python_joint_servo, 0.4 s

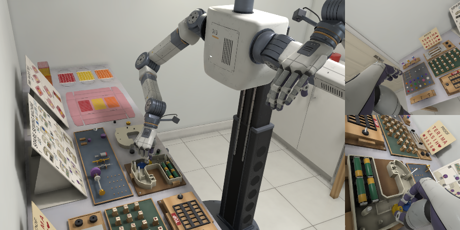R joints 33 39 -79 109 15 -50 46, 411 -61 35, -2 1 -100, 81 58 -1, 3, tips 16 34 124, 16 58 126, 7 45 62, -10 42 56, -22 42 51. L joints -49 74 100 122 96 -102 17, 320 473 535, 0 0 -100, -100 0 0, 96, tips 15 12 123, 21 -106 124, 4 -106 125, -13 -107 122, -28 -104 102. Torso joints 836. Base. Camera 939 921 859, -48 -74 -48, -85 53 4
right.servo_j([0.574, 0.685, -1.386, 1.902, 0.263, -0.880, 0.805])
right.gripper.move(0.003)
right.move_thumb(0.016, 0.034, 0.124)
right.move_index(0.016, 0.058, 0.126)
right.move_middle(0.007, 0.045, 0.062)
right.move_ring(-0.010, 0.042, 0.056)
right.move_little(-0.022, 0.042, 0.051)
left.servo_j([-0.859, 1.298, 1.741, 2.123, 1.679, -1.779, 0.290])
left.gripper.move(0.096)
left.move_thumb(0.015, 0.012, 0.123)
left.move_index(0.021, -0.106, 0.124)
left.move_middle(0.004, -0.106, 0.125)
left.move_ring(-0.013, -0.107, 0.122)
left.move_little(-0.028, -0.104, 0.102)
torso.move(0.836)
base.move(0.000, 0.000, 0.000)

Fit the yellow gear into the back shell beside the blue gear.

right.gripper.move(0.008)
right.move_thumb(0.016, 0.030, 0.124)
right.move_index(0.016, 0.062, 0.126)
right.move_middle(0.007, 0.045, 0.064)
right.move_ring(-0.010, 0.042, 0.058)
right.move_little(-0.021, 0.041, 0.051)
